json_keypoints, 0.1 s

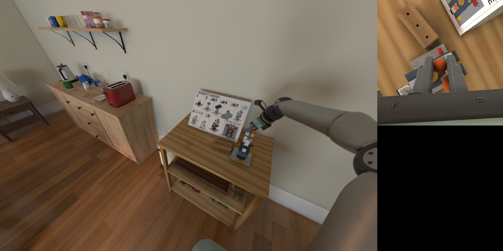R 660 170 1012, 18 40 -90, 91 -41 0, 18. Base. Camera 7 194 1485, 67 39 -63, 51 -86 0
{"arm": {"points": [638.6, 122.4, 1120.0, 643.1, 178.2, 1012.2, 677.4, 162.7, 1012.2]}, "base": [0.0, 0.0, 0.000]}

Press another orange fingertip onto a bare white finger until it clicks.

{"arm": {"points": [638.1, 122.1, 1122.4, 650.9, 174.5, 1014.7, 669.2, 166.2, 1014.8]}, "base": [-0.2, 0.0, 0.000]}
